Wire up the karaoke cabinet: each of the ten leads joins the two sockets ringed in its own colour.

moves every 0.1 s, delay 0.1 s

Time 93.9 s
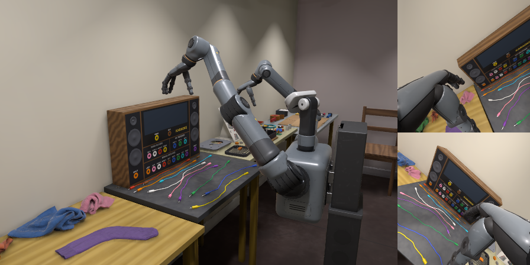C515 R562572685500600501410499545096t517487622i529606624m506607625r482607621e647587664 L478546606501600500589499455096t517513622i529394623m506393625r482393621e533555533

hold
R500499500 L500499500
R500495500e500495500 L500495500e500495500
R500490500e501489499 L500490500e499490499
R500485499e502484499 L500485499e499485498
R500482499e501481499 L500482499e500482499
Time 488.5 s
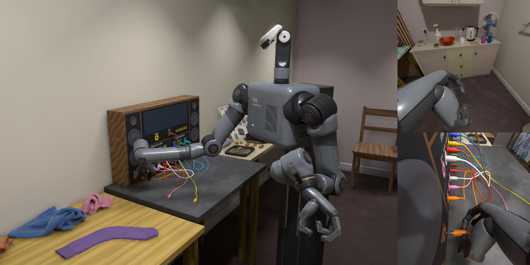C515 R421666646448585512577540549000t516533608i525556609m506545564r486543556e514615624 L580626439466584458412487545011t518473608i526435609m506456575r487460567e625625531

hold
hold
hold
R497500502503503505500t502509496i499492495r500500501
R493500503505506509500t503511495i499490494e502501491
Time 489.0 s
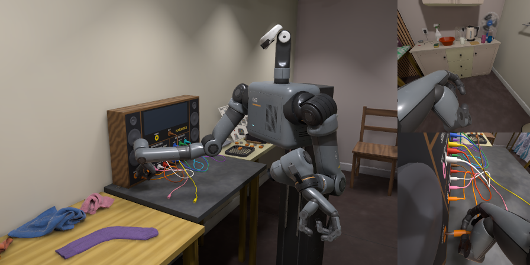C515 R421666647447584513577541549000t516533608i525556609m506545564r486543556e514615624 L580626439466584458412487545011t518473608i526435609m506456575r487460567e625625531

R490499504506506510500t503512494i499488493e498498479
R488499504505505508500t505514493i499487492e494493474
R490500504503503504500t505516492i499485491r500500499e492492483
R489499505t506517491i499483489e491493496
R487499507t507519490i499481487e489493501
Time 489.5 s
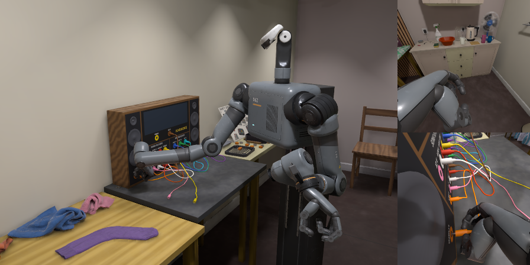C515 R418666648439576524576546545000t513536606i525556609m506545563r486543557e514613616 L580626438466584458412486545011t518473608i526435609m506456575r487460567e625625531

R486499508t508520489i499479485e490493502
Re492494502
R492499502
hold
R493499503
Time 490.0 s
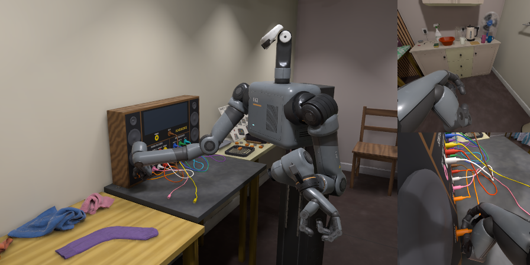C515 R415666650439576524576546545000t512538605i525556609m506545564r486543556e511611616 L580626439466584458412486545011t518473608i526435609m506456575r487460567e625625531

hold
hold
R497500501t508518490
R500500500t507512494i499485490m500499502r500499502
R500500499t505501500i500498497m500500506r500499505
Rt504492502i501507500m500499510r500500507
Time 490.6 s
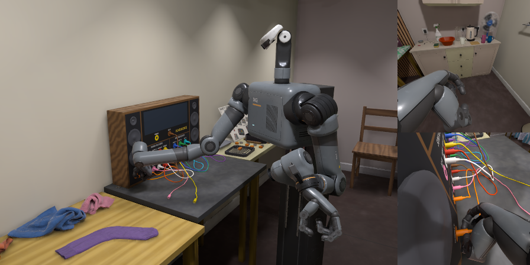C515 R415666650439575524576547545000t512537606i525556609m506545564r486542557e512612615 L580626439466584458412487545011t518473608i526435609m506456575r487460567e625625531

R500498500t504491502i501509500m500500510r500500507
R501496500t504491501i501508500m500501509r500499505
R503494498t502496500i501504500m500501507r500498504
R506491496i500501500m500501505r500499502
R511488494500498500500t500501500i500499500
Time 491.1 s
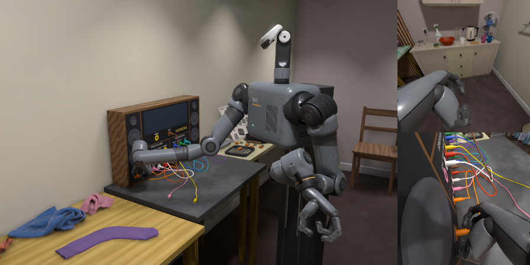C515 R416664649439575524576547546011t518527607i526566609m506544576r487541566e513612615 L580626439466584458412487545011t518473608i526435609m506456575r487460567e625625531

R514487491500495500500m500500498
R514489491501490498500i500499500m500500497
R513493492503486496500m500500497
R513495493504484495500
R512495493505484495500
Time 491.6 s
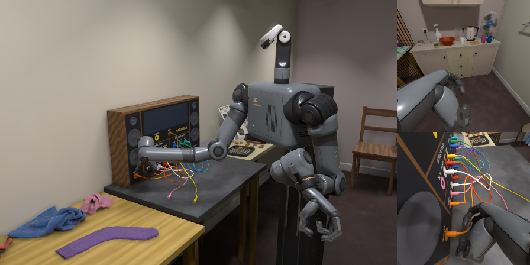C515 R423658645438577517570544557010t518528607i526565609m506544576r487540567e522618613 L580626439466584458412487545011t518473608i526435609m506456575r487460567e625625531

R512496493507484494500
R512495493509484494500e517509510
R512496492509485495500e518509517
R512497493510485495500
R511498494510485495500e517507513
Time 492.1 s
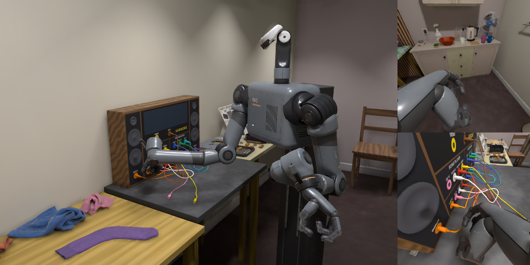C515 R429656641442581510554529579010t518528607i526565609m506544575r487540567e532623617 L580626439466584458412487545011t518473608i526435609m506456575r487460567e625625531

R511498494510486496500e517507521
R512498493511486497500e516506531
R512499493511485498500e515503535
R512499493510484498500e515501537
R513500493509484499500e516500533
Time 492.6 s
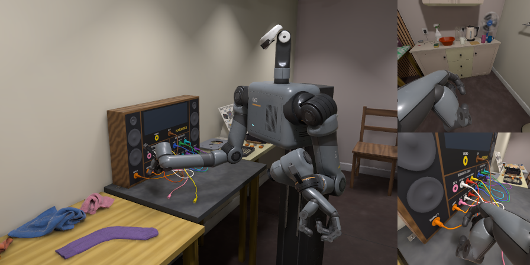C515 R436654637445583511528505596010t518528607i526565609m506544575r487540567e541626630 L580626439466584458412487545011t518473608i526435609m506456575r487460567e625625531

R513500493507484499500e519500525
R512500493506483499500e521499521
R512500492505482500500e522497521
R513501493504483500500e522496522
R513501493502483500500
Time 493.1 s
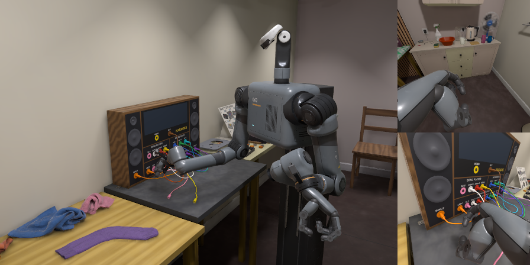C515 R443654633444583506499492600010t518528607i526565609m506544575r487540567e551625645 L580626439466584458412487545011t518473608i526435609m506456575r487460567e625625531

R512501492500482499500
R512501493499482498500
R512502493497482497500
R512502493496483496500
R512503493496483495500e513487524
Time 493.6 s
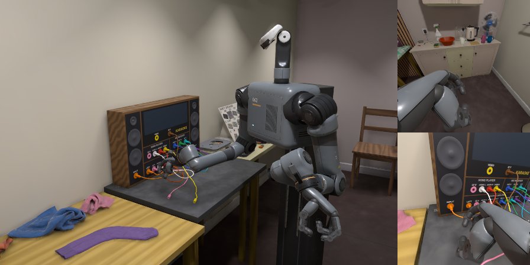C515 R451655628448584486462491592010t518528607i526565609m506544575r487540567e562621657 L580626439466584458412487545011t518473608i526435609m506456575r487460567e625625531

R511504493496482495500
R511504493496482494500
R511505494496483493500
R510506494497483494500
R510507493498483494500
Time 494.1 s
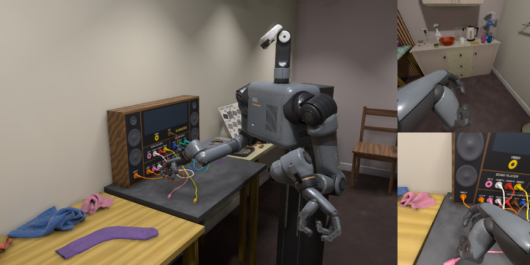C515 R458658623465587465434503575010t518528607i526565609m506544575r487540567e568614669 L580626439466584458412487545011t518473608i526435609m506456575r487460567e625625531

R509509494498483494500e494483522
R507511495499482495500e492482522
R506513496500482497500e491484519
R505514497500484498500
R503515498501486499500
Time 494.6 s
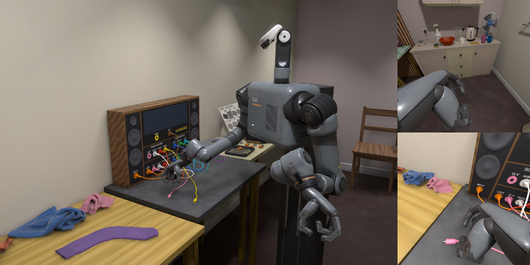C515 R463663619487589456413511548010t518528607i526565609m506544575r487540567e565605680 L580626439466584458412487545011t518473608i526435609m506456575r487460567e625625531

R501516499501492500500
R501516500
R501512500
R500507500500500500500
R500504500
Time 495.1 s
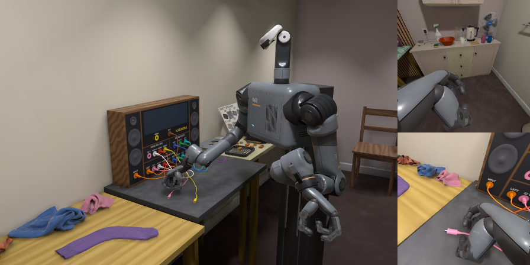C515 R464671619494589455408512536010t518528607i526565609m506544575r487540567e563604681 L580626439466584458412487545011t518473608i526435609m506456575r487460567e625625531

hold
hold
R500500500
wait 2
R497503496
R494505492
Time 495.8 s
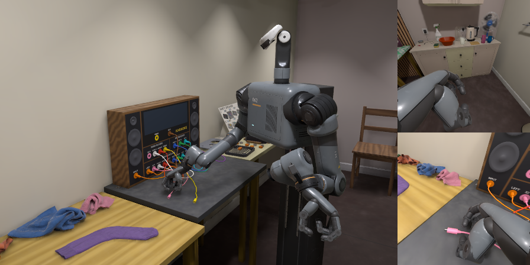C515 R464673619494589455408512536010t518528607i526565609m506544575r487540567e563605681 L580626439466584458412487545011t518473608i526435609m506456575r487460567e625625531

R493508490500501500500
R494511491
R496512495500501500500
R499511498
R500507499
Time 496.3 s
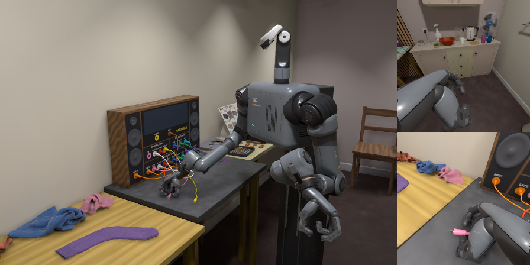C515 R461678615493589455408512538010t518528607i526565609m506544575r487540567e560610676 L580626439466584458412487545011t518473608i526435609m506456575r487460567e625625531

hold
hold
Rt499502500i500499501
Rt499504500i499496501
hold
Ri500496501
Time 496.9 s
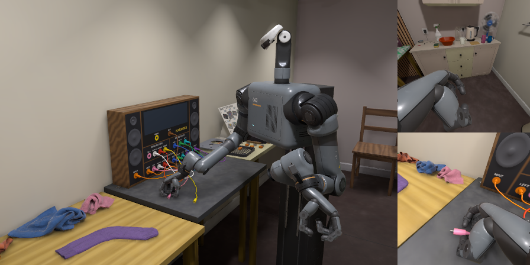C515 R461678614492589455408511538008t517530607i525563608m506544575r487540567e560610675 L580626439466584458412487545011t518473608i526435609m506456575r487460567e625625531

Ri500496501
Ri500496501
Rt500502500i500495500
Rt500499500i500499499
Rt501503499i500497498m500500498r500500499
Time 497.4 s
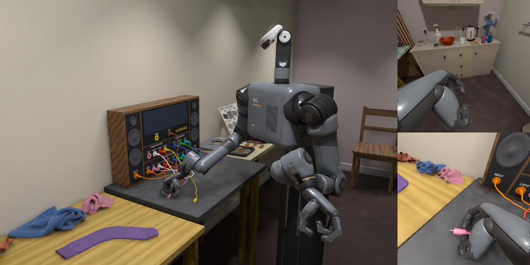C515 R461678614492589455408511538002t517532607i525557609m506544575r487540567e560610675 L580626439466584458412487545011t518473608i526435609m506456575r487460567e625625531

Rt501505499i500495498m500500497r500500497
Rt501506499i500494498m500500497
Rm500500497r500500497
Rm500500497r500500497
Rm500500497r500500497
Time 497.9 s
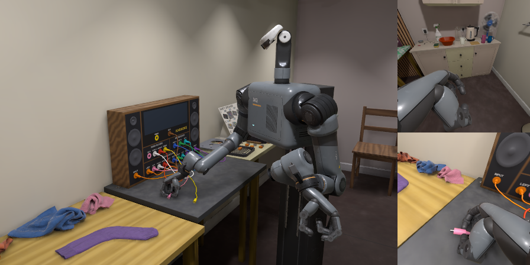C515 R461678614493589455408511538001t518533607i525556608m506544572r487540564e560610675 L580626439466584458412487545011t518473608i526435609m506456575r487460567e625625531

hold
R501502500t501507498i500494497m500500497r500500497
R501497500t501511496i499490495m500500497e499497503
R500491500500501500500m500500497r500501497e499495505
R500483501500505500500t501509496i499491495m500500497
R501479502499510499500t502506498i500494497m500500497r500501498
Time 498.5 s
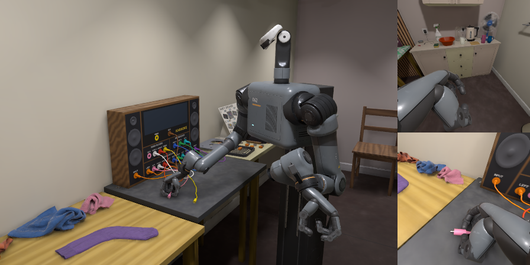C515 R461677614493589455408512538000t516534607i525556608m506544566r487541559e560609676 L580626439466584458412487545011t518473608i526435609m506456575r487460567e625625531

R501478503499513497500t502505499i499495498m500501498r500501499
R501479505498515496500r500501499
R502480507497517496500
R502482509497517495500
R502483511497516494500t502507497i499494496e501504495
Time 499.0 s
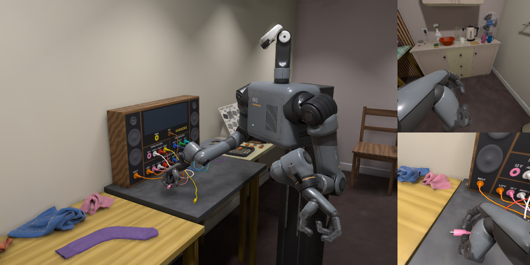C515 R462665617486588455422518560001t516533607i525556609m506545563r486542557e564611673 L580626439466584458412487545011t518473608i526435609m506456575r487460567e625625531

R502484512496516494500t502508497i499493496e500503496
R502485513495516493500t502505498i500495497
R502486514494516493500t502506498i499494497
R502488515493516494500t503508497i500493496
R502489516493516494500t502505498i499495497
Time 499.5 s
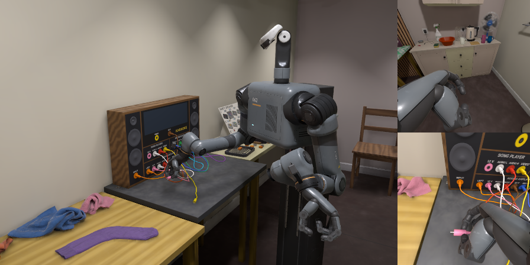C515 R463656624482586452447532578001t516533607i525556609m506545563r486542557e565614670 L580626439466584458412487545011t518473608i526435609m506456575r487460567e625625531

R503489517493516495500
R503489517493516496500
R503490518494516496500e503503495
R502490518495516497500e502503495
R501492518495517498500e502504493
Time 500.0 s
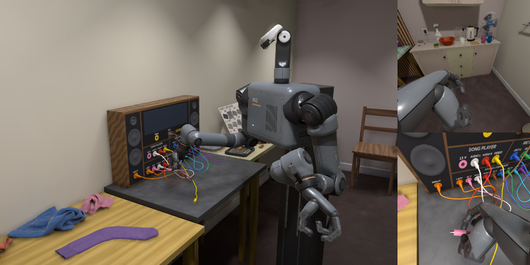C515 R464650633474581447476547585001t516533607i525556609m506545563r486542557e567616666 L580626439466584458412487545011t518473608i526435609m506456575r487460567e625625531

R500492519496517499500
R499492518497517500500
R497492518499517500500
R496493518500517500500
R494494519501517501500
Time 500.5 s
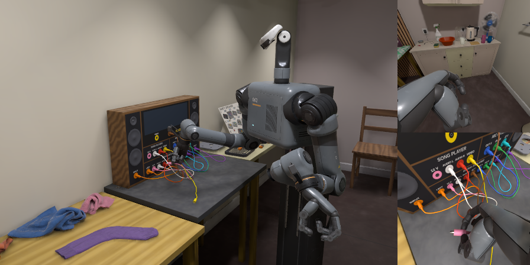C515 R463645643458578453505554584001t516533607i525556609m506545563r486542557e568619661 L580626439466584458412487545011t518473608i526435609m506456575r487460567e625625531

R492496518503517501500
R490497517504517500500
R488499516504517500500e482503496
R486500515505517500500e480502497
R485501513505517500500e477503494
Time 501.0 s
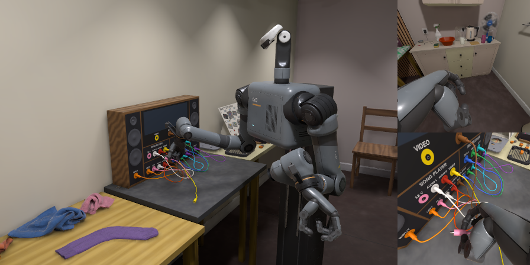C515 R457643654445579472532550580001t516533607i525556609m506545563r486542557e561621657 L580626439466584458412487545011t518473608i526435609m506456575r487460567e625625531

R484503512505517499500e475503492
R483503512505517499500
R482504511504518500500e472503483 L500500500
R482504510503517500500e472504476
R482504510502516500500t502506497e472502475
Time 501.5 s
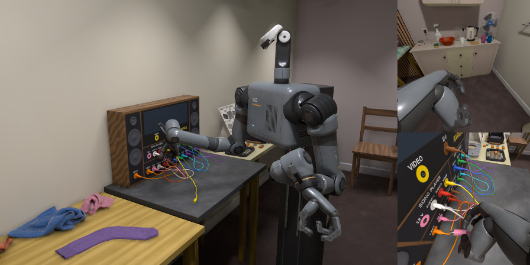C515 R448645662441580499557544569001t516533607i525556609m506545563r486542556e546623651 L580626439466584458412487545011t518473608i526435609m506456575r487460567e625625531

R482504510501514500500t502505498e473499477
R483504510500511500500e475498480
R485502510500506500500t502506498i499494497e481498484
R488501508t502505498i500495498e486498487
R492501505e492498490
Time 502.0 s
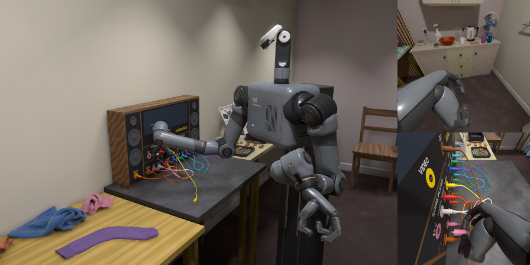C515 R439647668442581513572543555001t516533607i525556609m506545563r486542556e533622640 L580626439466584458412487545011t518473608i526435609m506456575r487460567e625625531

R496500503e496499492
Rt502506498i500494497e498500493
R499500501
hold
hold
